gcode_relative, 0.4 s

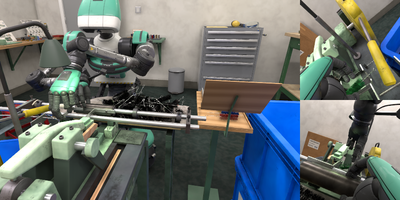R 642 46 766, 60 37 -71, 78 -8 62, 41, tips 15 20 124, 23 73 125, 7 79 124, -10 41 61, -21 40 55. L 781 43 810, 0 0 -100, -99 11 0, 30, tips 15 -24 124, 24 -69 125, 7 -69 125, -10 -39 65, -22 -39 59. Base. Camera 1318 376 1092, -92 -10 -39, -10 99 -1

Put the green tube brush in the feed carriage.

T1 G91 G1 X0.8 Y9.3 Z0.0 A0.0 B0.0 C0.0 S26.7
T2 G91 G1 X-0.6 Y0.0 Z-0.3 A0.0 B0.0 C0.0 S29.1
T2 M100 (little) 0.8 0.0 0.9
